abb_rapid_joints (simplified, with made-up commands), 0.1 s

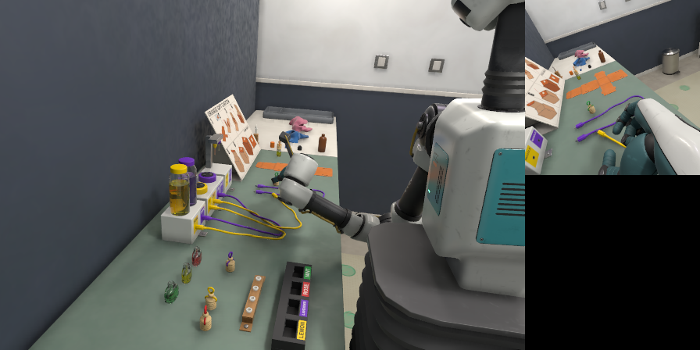R joints 6 15 115 -45 -100 130, 405 -454 123, 64 -46 -62, -58 -81 0, 13, tips 17 27 106, 18 67 108, 6 44 74, -10 41 66, -22 39 60. Torso joints 299. Base. Camera 297 648 573, 14 -92 -37, -98 -17 5
MoveAbsJ [6.4,15.2,115.3,-44.9,-100.0,130.0], v10, fine, tool0;
g_MoveTo 12.7;
Set_thumb [17.5,27.5,106.2];
Set_index [17.7,66.6,108.0];
Set_middle [6.4,43.8,74.3];
Set_ring [-10.0,40.5,66.2];
Set_little [-21.5,39.3,60.0];
Set_torso [299.2];
Set_base [0.0,0.0,0.0];

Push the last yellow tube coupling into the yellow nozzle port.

MoveAbsJ [7.7,19.2,110.1,-40.2,-104.0,134.9], v300, fine, tool0;
g_MoveTo 12.8;
Set_thumb [17.4,27.8,106.2];
Set_index [17.7,66.7,107.9];
Set_middle [6.4,43.9,74.3];
Set_ring [-10.0,40.6,65.9];
Set_little [-21.3,39.3,59.3];
